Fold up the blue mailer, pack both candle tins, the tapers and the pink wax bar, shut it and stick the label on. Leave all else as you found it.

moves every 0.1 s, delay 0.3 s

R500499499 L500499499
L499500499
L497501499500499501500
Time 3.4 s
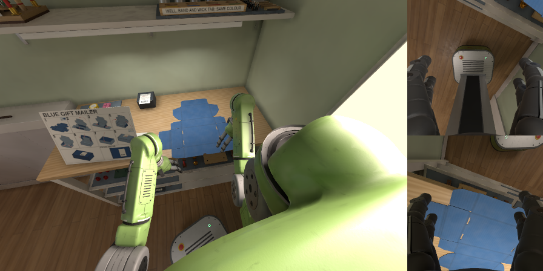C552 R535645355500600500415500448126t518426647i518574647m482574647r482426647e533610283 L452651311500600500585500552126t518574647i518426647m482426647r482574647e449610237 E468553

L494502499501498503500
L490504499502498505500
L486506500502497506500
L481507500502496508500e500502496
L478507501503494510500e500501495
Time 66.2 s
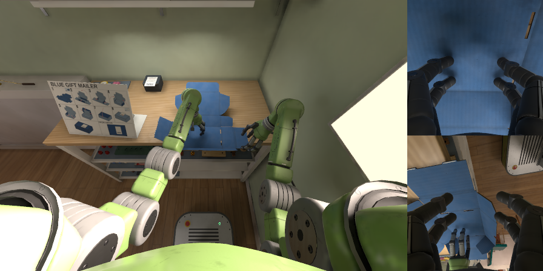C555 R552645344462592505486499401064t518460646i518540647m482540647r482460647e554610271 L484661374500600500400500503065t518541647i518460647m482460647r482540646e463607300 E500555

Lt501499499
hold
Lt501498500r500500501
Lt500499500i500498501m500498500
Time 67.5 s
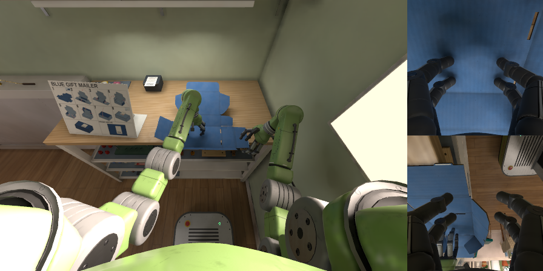C555 R553651344456590502497500400064t518460646i518540647m482540647r482460647e555611272 L484662375500600501400500503063t518540646i518461646m482460647r482540646e463608301 E500555

R466510502500500508500 Li500497501
R472501511500500508500
R483497520500500508500
R494495528501500507500 Li500497501
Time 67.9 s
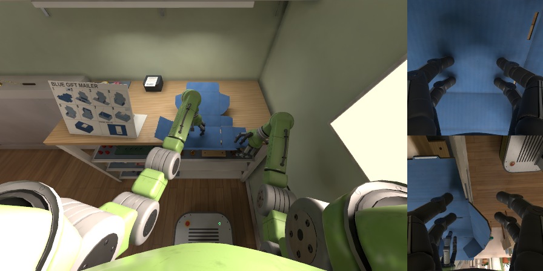C555 R545658343452588502496500400064t518460646i518540647m482540647r482460647e553615270 L484662375500600501400500503063t518540646i518461646m482460647r482540646e462608301 E500555

R498494532501500507500
R497494533501501509500
R491493531501501510500 Li500496501
R483492525500501507500m500496499 Lr500500501
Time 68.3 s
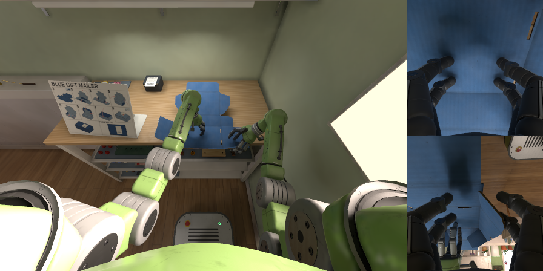C555 R538657352443582502497500400064t518460646i518540647m482542647r482460647e554615276 L484662375500600501400500503063t518540646i518460646m482460647r482540646e463608301 E500555

R475490518500500504500m500495499
R469490508m500494499
R467492500
R469496493m500497500
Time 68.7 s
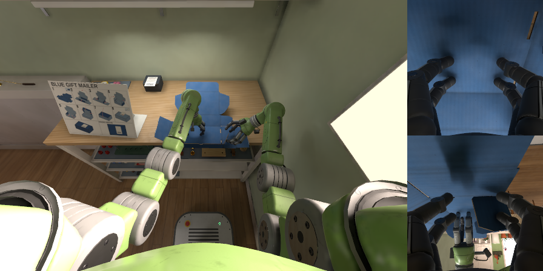C555 R533654363434575502497499400064t518460646i518540647m482543647r482460647e556612287 L484662375500600501400500503063t518540646i518460646m482460647r482540647e462608301 E500555

R473499489
R477503487m500500501 Lr500501501
R481505486m500501501
R484507485m500502501
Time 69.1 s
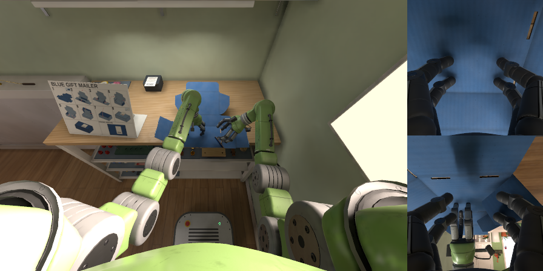C555 R521652363433575502497500400064t518460646i518540647m482537646r482460647e552612287 L484662375500600501400500503064t518540646i518460646m482460647r482539647e463608301 E500555

R488507487 Lm500499499
R504499499m500502500
R522491512i500502500
R535491514 Li500496502m500501500
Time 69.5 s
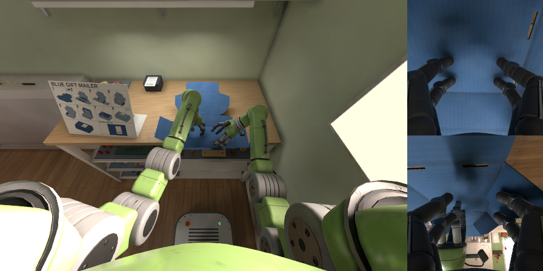C555 R514654357433575502497500400063t518460646i518539646m482538647r482460647e549615281 L484662375500600501400500503064t518540646i518460646m482460647r482540647e463608301 E500555

R540496509 Lr500502501
R542499506500501499500
R543499509500502497500
R538503522499505492500
